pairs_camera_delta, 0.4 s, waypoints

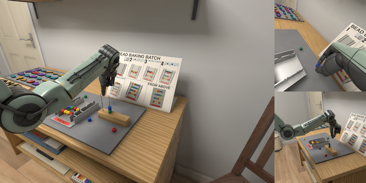R -182 -2 787, -18 88 44, -6 -45 89, 2, tips 20 41 149, 22 71 150, 8 53 81, -13 49 72. Base. Camera 1208, 1 -89 -45

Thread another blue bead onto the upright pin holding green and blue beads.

position x=+48 y=-20 z=-76 rotation rx=-0.7 ry=+13.2 rz=+6.9 grip=-2 thumb thumb_x=+1 thumb_y=+7 thumb_z=-2 index index_x=+1 index_y=-6 index_z=-2 middle middle_x=+0 middle_y=+0 middle_z=-1 ring ring_x=+0 ring_y=+1 ring_z=-1 | base forward=+0 left=+0 turn_left=+0.0
